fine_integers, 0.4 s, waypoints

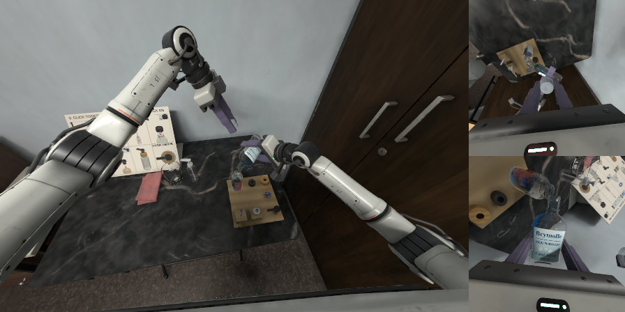R 603 -101 876, 66 48 -57, 22 60 76, 70. L 585 -27 1023, 2 -45 -89, 99 -8 6, 33. Base. Head -4 48. Camera 149 -5 1349, 67 -4 -74, -7 -100 0
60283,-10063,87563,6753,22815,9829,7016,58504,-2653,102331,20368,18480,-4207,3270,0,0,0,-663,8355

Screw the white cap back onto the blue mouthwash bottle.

60283,-10095,87576,6724,22786,9816,6400,58494,-2654,102338,20368,18479,-4206,2761,11,7,-9,-657,8341
